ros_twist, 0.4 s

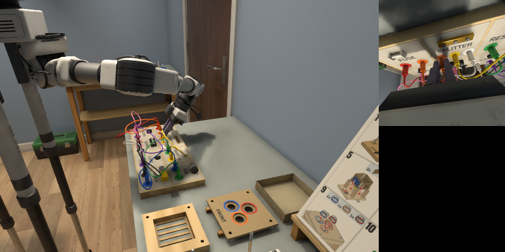R 590 -6 851, -59 -1 -81, 0 -100 1, 12. Base. Camera 455 -869 1285, 25 87 -43, 96 -28 -3

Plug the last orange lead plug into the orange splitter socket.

twist: {linear: {x: 0.003, y: -0.001, z: 0.010}, angular: {x: 0.00, y: 0.03, z: 0.01}}
gripper: {position: 0.000}
cmd_vel: {linear: {x: 0.000, y: 0.000}, angular: {z: 0.000}}
